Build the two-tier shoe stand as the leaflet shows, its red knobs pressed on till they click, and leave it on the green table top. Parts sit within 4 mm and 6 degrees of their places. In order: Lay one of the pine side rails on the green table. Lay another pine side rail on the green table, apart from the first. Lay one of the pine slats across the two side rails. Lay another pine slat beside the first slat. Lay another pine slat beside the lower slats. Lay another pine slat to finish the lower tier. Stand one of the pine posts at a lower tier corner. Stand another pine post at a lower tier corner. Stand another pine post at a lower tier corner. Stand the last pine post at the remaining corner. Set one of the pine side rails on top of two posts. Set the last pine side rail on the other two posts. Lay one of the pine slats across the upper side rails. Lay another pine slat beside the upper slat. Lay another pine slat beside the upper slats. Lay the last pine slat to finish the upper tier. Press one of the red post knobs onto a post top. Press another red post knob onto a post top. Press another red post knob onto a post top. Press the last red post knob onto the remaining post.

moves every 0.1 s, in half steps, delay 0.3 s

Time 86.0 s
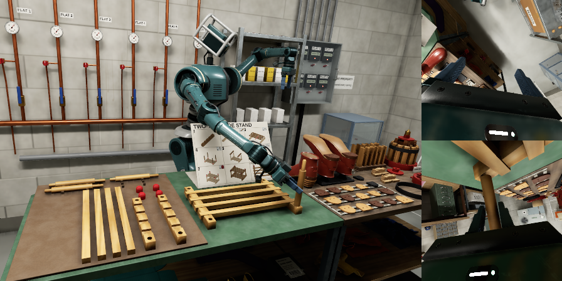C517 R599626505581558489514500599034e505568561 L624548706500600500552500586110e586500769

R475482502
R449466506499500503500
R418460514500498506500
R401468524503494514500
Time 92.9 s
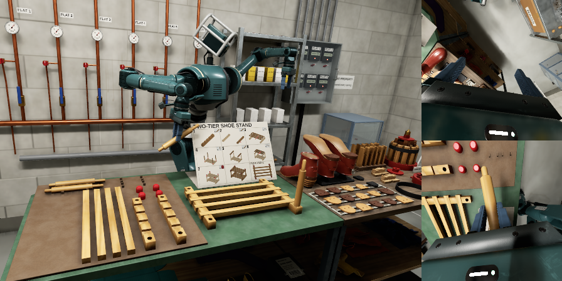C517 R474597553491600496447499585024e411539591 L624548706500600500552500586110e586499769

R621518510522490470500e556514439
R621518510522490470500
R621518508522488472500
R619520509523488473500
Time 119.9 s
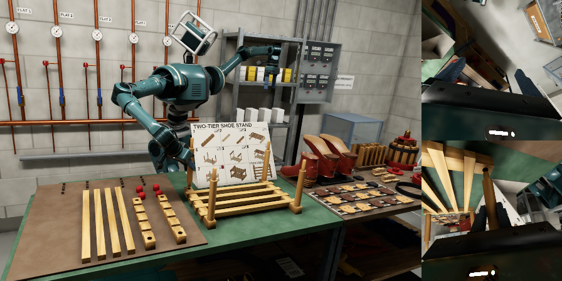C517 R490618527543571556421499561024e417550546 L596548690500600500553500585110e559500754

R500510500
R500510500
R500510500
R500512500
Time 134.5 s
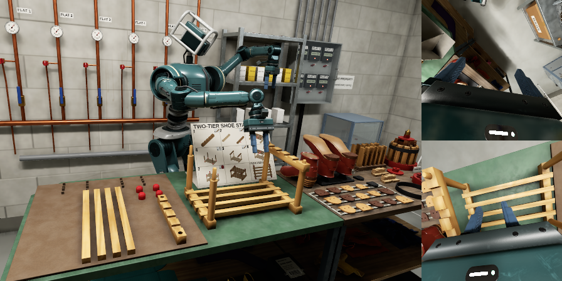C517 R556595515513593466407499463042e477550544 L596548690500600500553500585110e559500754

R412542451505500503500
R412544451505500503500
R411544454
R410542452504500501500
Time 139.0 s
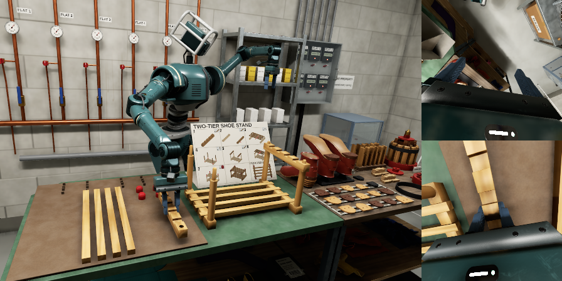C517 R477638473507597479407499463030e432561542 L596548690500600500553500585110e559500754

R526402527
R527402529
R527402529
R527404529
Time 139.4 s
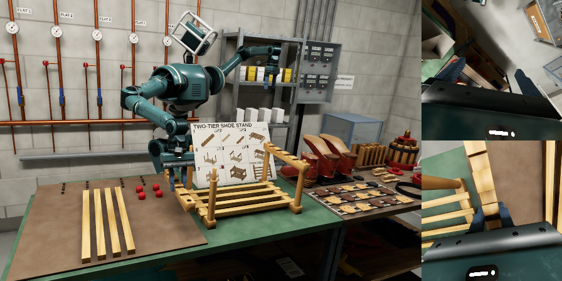C517 R482618479507597479407499463030e426553543 L596548690500600500553500585110e559500754

R526402527e507480496
R529406530e513478494
R541424541
R549452551
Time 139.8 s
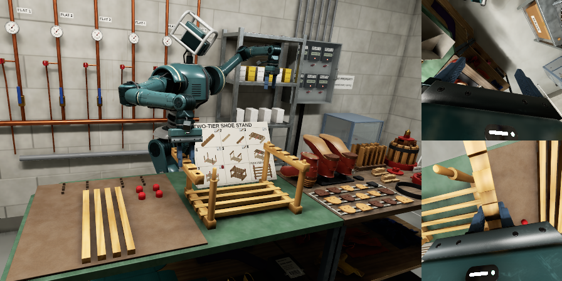C517 R488598485507597479407499463030e425549543 L596548690500600500553500585110e559500754

R548492549
R538522538
R523536524
R509532510
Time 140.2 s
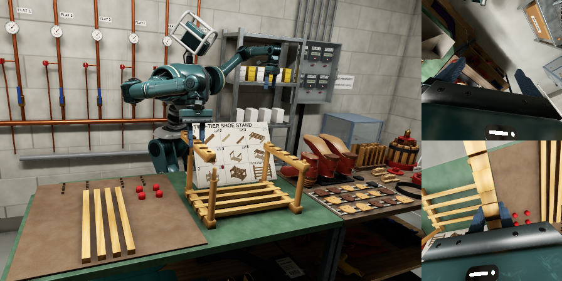C517 R496584494507597479407499463030e428546541 L596548690500600500553500585110e558500754

R503520503
R500510500
hold
hold
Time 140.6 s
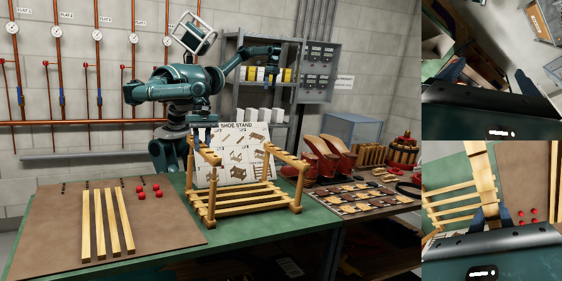C517 R501590498507597479407499463030e430547541 L596548690500600500553500585110e559500754

hold
R500502500
R500506500
R500510500500502500500
R500510500
R500512500
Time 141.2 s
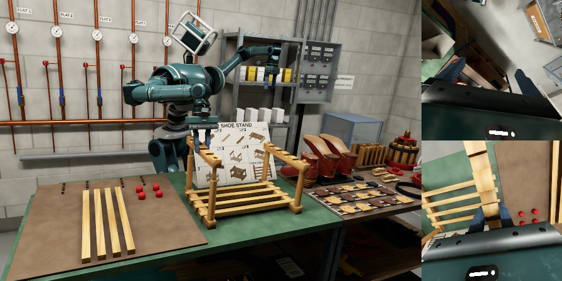C517 R501591498508597479407499463030e429548541 L596548690500600500553500585110e559500754

R500512500
R500512500
R500510500
R500510500
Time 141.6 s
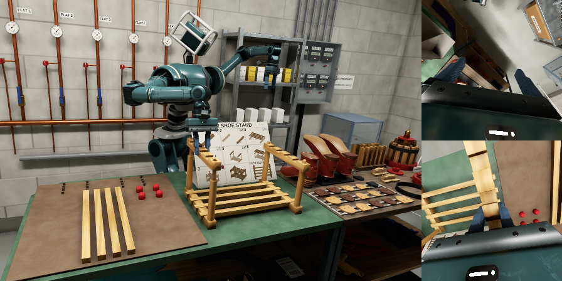C517 R501594498507597479407499464030e429548541 L596548690500600500553500585110e559500754

R500510500
R500510500
R500510500
R500510500
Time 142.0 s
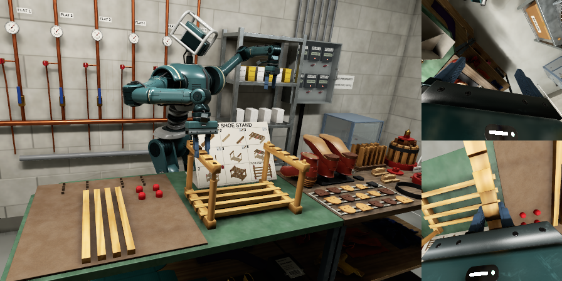C517 R501596498507597479407499464030e429549541 L596548690500600500553500585110e559500754

R500512500
R500512500
R500510500
R500510500
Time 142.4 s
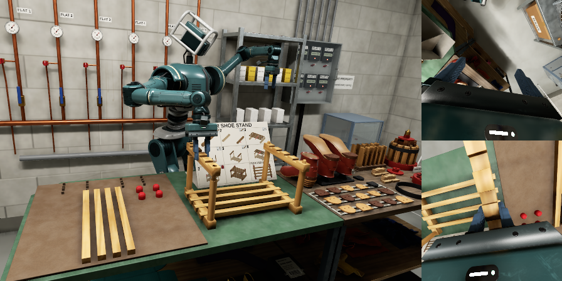C517 R501598498507597479407499464030e429549541 L596548690500600500553500585110e559500754

R501510502
R501512502
R500512500
R500510500
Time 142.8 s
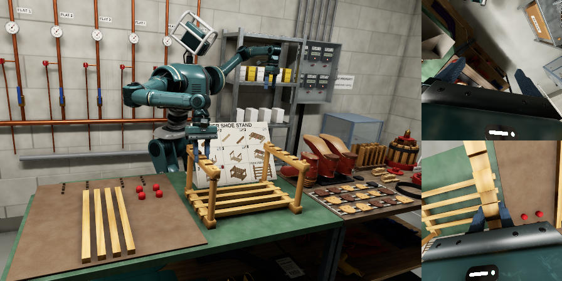C517 R501600498507597479407499464030e429550541 L596548690500600500553500585110e559500754

hold
hold
R500504500500500500512
hold
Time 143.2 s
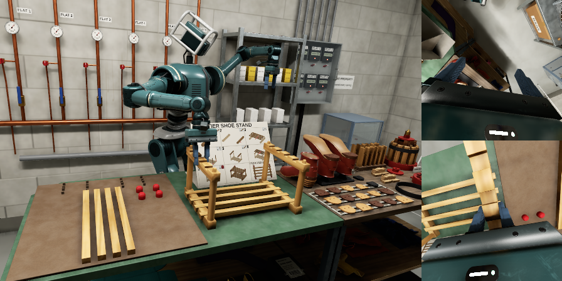C517 R501603498507597479407499464030e429550541 L596548690500600500553500585110e559500754

hold
hold
R500498500
R500484500
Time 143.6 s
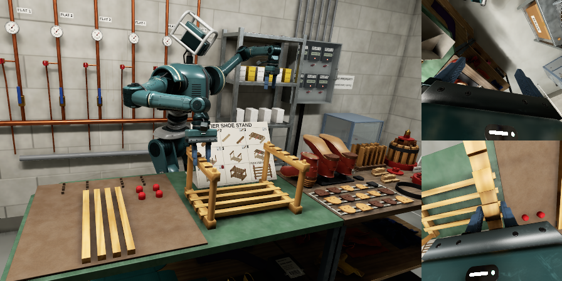C517 R501604498507597479407499463042e429550541 L596548690500600500553500585110e559500754

R500462500
R500448500
R498446501
R500456500
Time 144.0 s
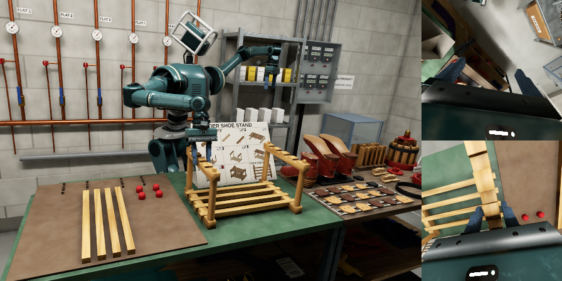C517 R501601498507597479407499464042e429550541 L596548690500600500553500585110e559500754

R500466500
R500480500
R500492500
hold
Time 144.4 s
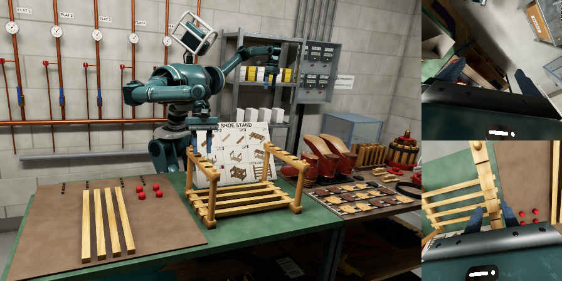C517 R501591498508597479407499464042e429548541 L596548690500600500553500585110e559500754

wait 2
B497497505
B491490517
B484481531
B478474543
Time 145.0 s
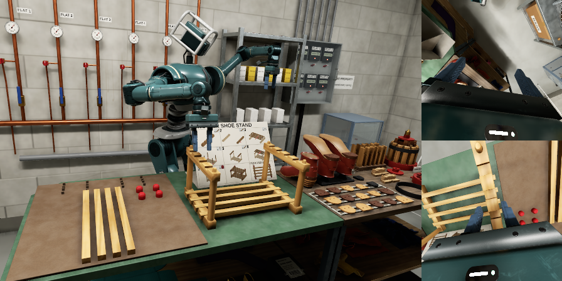C517 R501590498507597479407499464042e430548541 L596548690500600500553500585110e559500754

B475470550
B474469551
B476472546
B481478536
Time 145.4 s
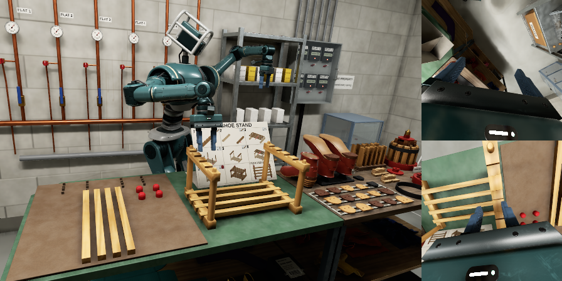C517 R506590498509597479410499456042e432548536 L586548697500600500546500589110e543500758

B489487523
hold
hold
hold
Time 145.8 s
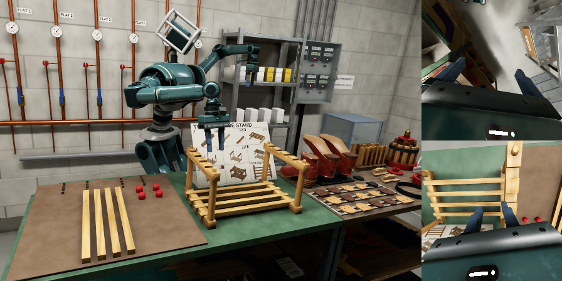C517 R514590500512597481417499445042e435548527 L567548708500600500534500594110e517500763

hold
hold
hold
hold
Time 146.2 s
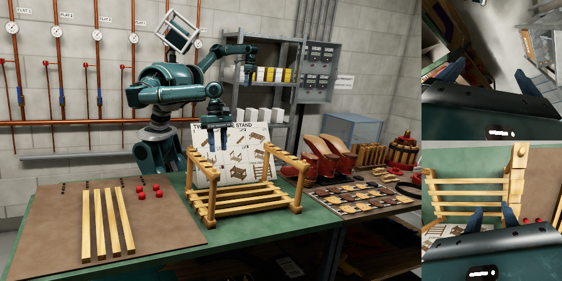C517 R516590500512597481417499444042e436548526 L565548709500600500532500595110e514500763

R472498490499502498490
R438496478497504499500
R412496468495504497500
R400500466495506497500
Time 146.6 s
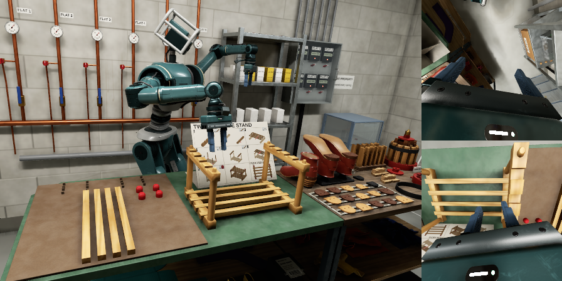C517 R515590500512597481417499444042e436548526 L565548709500600500532500595110e514500763

R398508464497506497500
R396518465497506497500
R398528464495506497500
R400534466495506497500
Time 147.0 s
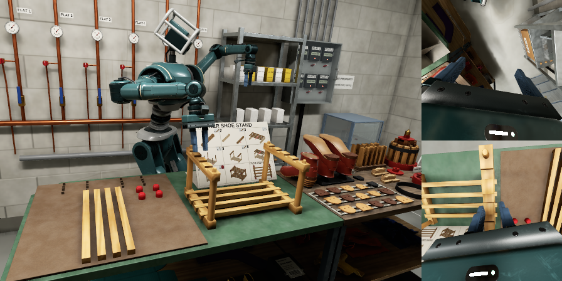C517 R496589494513596477415499447032e421545528 L565548709500600500533500595110e514500763

R405542466495506497500
R405550466495506497500e446482533
R406554466e455486530
R409554467497504497500e461490528
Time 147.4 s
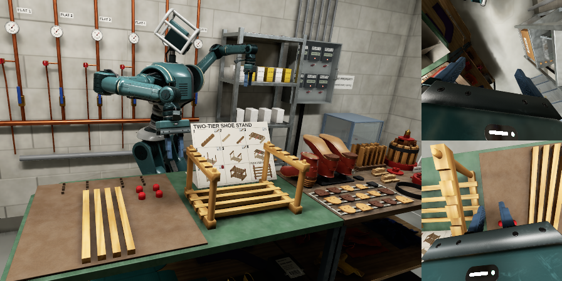C517 R475595486514595474413499450032e403538535 L565548709500600500532500595110e514500763

R407554468495506497500e466488526
R407554468495506497500e471496522
R407554468495506497500
R409554467495506497500
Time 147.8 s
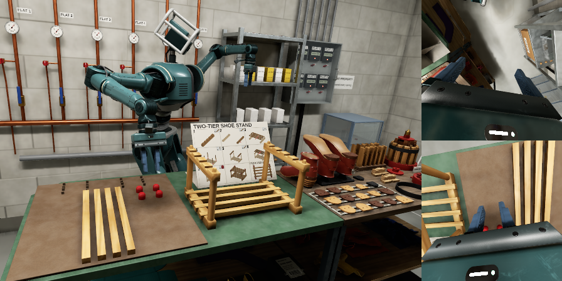C517 R456606480515594470412500453032e393535541 L565548709500600500532500595110e514500763

R409554467496506499500
R410554469496506499500
R409554467495504497500
R409554467495504497500e491532505
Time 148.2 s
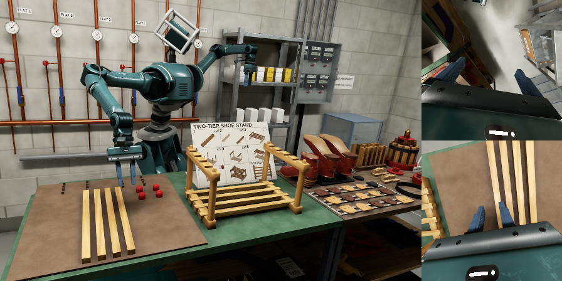C517 R436618473515593467410500457032e388534545 L565548709500600500532500595110e514500763

R418548470496504499500
R431542476496504499500
R448530482496504499500
R465520489
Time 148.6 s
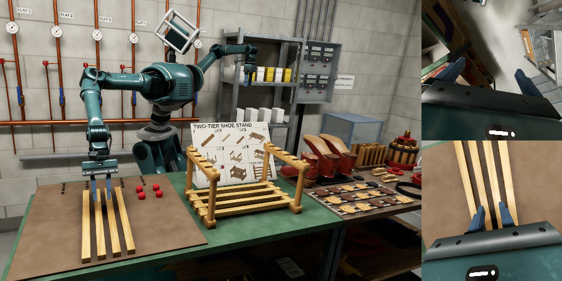C517 R417629466516592463408500460032e386538546 L565548709500600500532500595110e514500763

R481510494
R492506496
R497502499
hold
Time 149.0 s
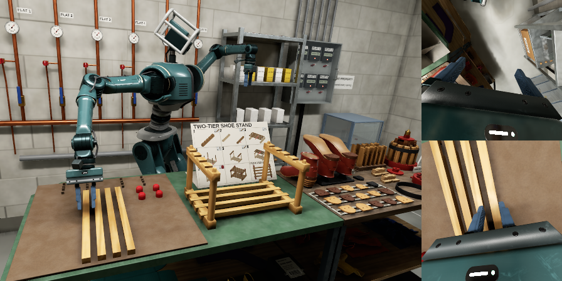C517 R407635463515591461407499462032e386544546 L565548709500600500532500595110e514500763

hold
R500524500
R500546500
R501550497
R499540498
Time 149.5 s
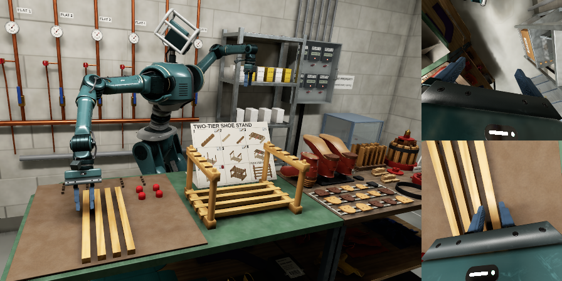C517 R407635462515591461407499462032e386545546 L565548709500600500532500595110e514500763

R500524500
hold
hold
R500500500500500500468
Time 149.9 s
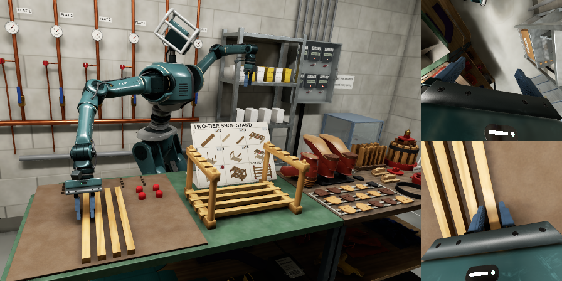C517 R407644462515591461407499462032e389550544 L565548709500600500533500595110e514500763

R500500500
hold
hold
hold
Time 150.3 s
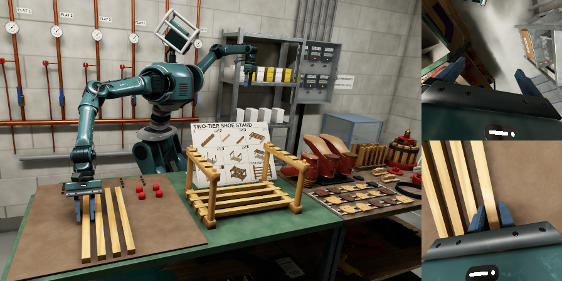C517 R407645462515591461407499462030e389551543 L565548709500600500532500595110e514500763

hold
R501470502e486486509
R508438504500498500500
R530418507500492500500
R557414513500484500500
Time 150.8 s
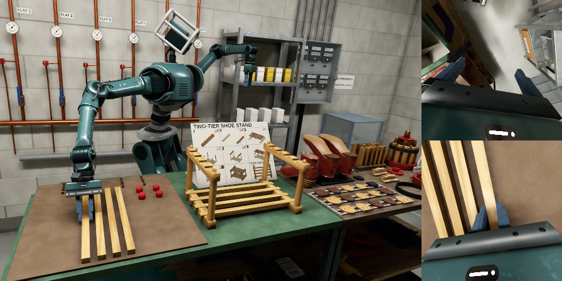C517 R407645462515591461407499462021e389551543 L565548709500600500532500595110e514500763

R575420517500476500500
R584426518500474500500
R589430519499472498500e497484503
R590432519499472498500e500492500
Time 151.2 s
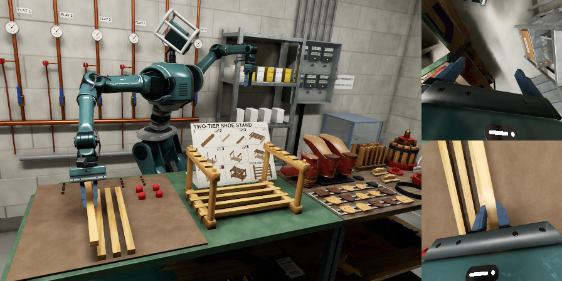C517 R413631464517591462410499457021e385542546 L565548709500600500532500595110e514500763

R590432519499472498500e506494494
R589432521500474500500e508494493
R591430520500474500500
R591430520502472499500
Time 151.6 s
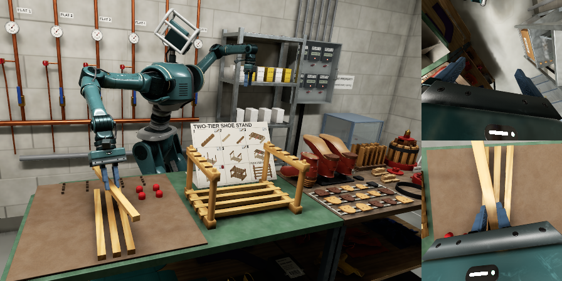C517 R431616468525591466420499440021e385537548 L565548709500600500532500595110e514500763

R589432521502472499500
R589434519499472498500
R591438520499472498500
R596444523500470500500
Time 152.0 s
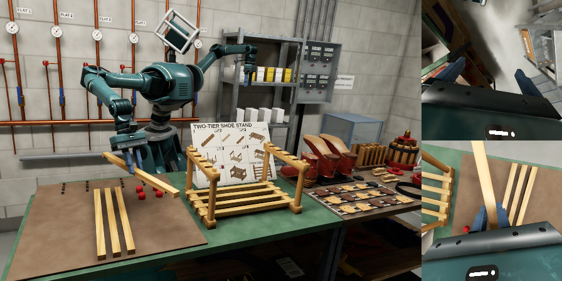C517 R450601472530591472433499426021e387536545 L565548709500600500532500595110e514499763

R601452524500468500500
R605462524500468500500
R607474526500468500500
R609482525499466498500
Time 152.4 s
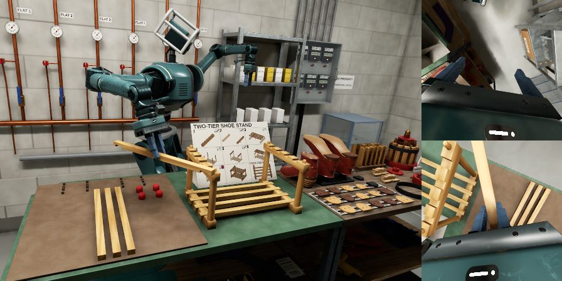C517 R469588476536591479450500414021e395537540 L565548709500600500532500595110e514499763

R611492524499466498500
R612498526500466500500
R610502527500466500500
R610502527500466500500
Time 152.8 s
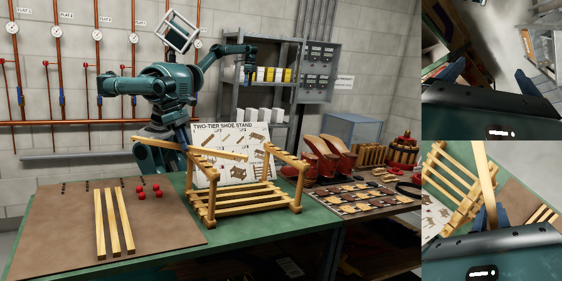C517 R491582482540591488472500404021e409541532 L565548709500600500532500595110e514499763

R610502527499466498500e602512489
R610502527499466498500e608504496
R609502525497466499500
R607502526498468501500
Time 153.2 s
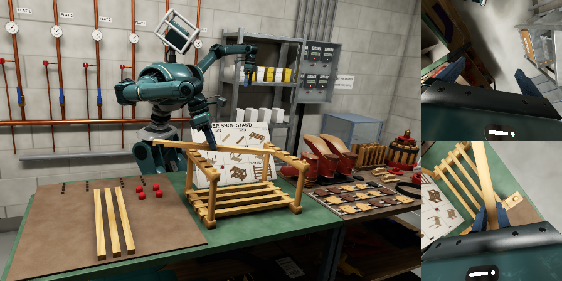C517 R511582486541591498493500400021e429546527 L565548709500600500532500595110e514499763

R601506525500470500500
R589512521500472500500
R566528514499480498500
R540544508500488500500
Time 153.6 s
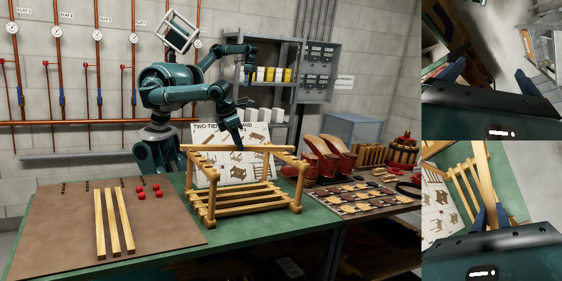C517 R537583493540591509521500402021e453547528 L565548709500600500532500595110e514500763

R515546501
R504536501
R499522498
R500510500
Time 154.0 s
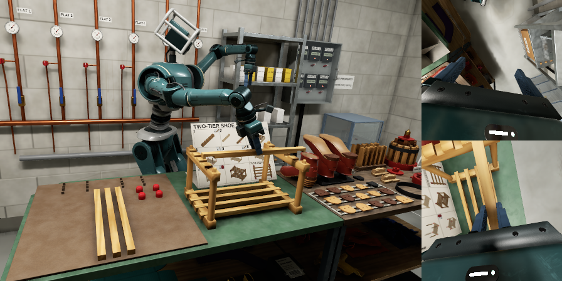C517 R551589496538591516536501407021e472546535 L565548709500600500532500595110e514500763

R500504500
hold
hold
hold
